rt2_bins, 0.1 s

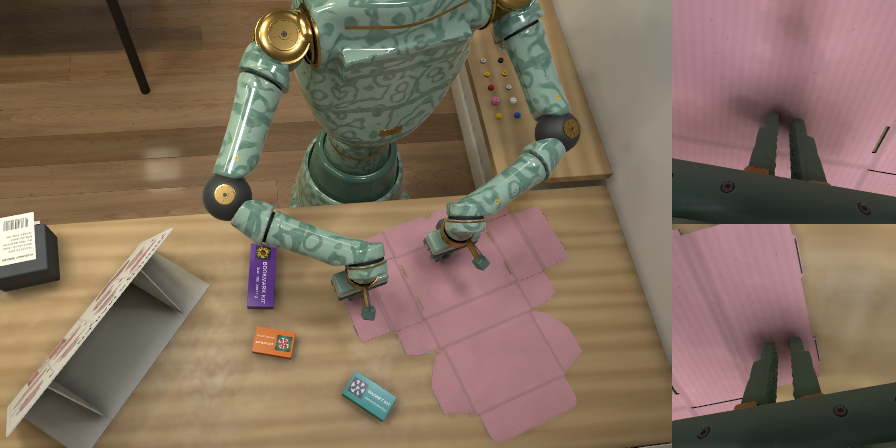R 479 -202 15, 0 0 -100, 4 -100 0, 14. L 453 24 15, -1 0 -100, 3 -100 0, 13. Base. Camera 815 -451 1243, -38 20 -91, 33 94 7

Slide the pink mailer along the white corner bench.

0 127 123 128 127 129 126 223 128 124 128 128 128 128 223 128 128 128
